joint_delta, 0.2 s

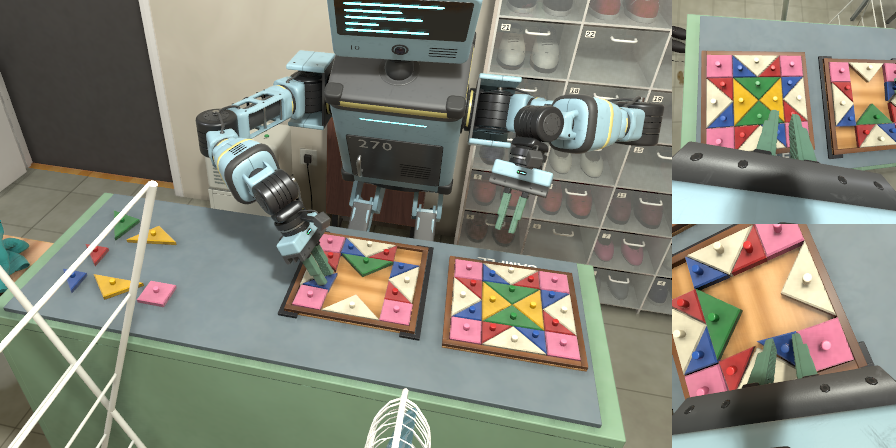R joints 123 28 -89 78 -73 68 -34, 617 -66 49, 7 49 -87, 99 -15 0, 23. L joints 151 66 -98 120 -92 74 43, 524 284 175, 54 -14 -83, -24 -97 1, 15. Torso joints 354. Base. Camera 1488 163 858, -78 -18 -60, -24 97 1

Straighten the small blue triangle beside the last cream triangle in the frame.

R498501499501499498500500 B500500500
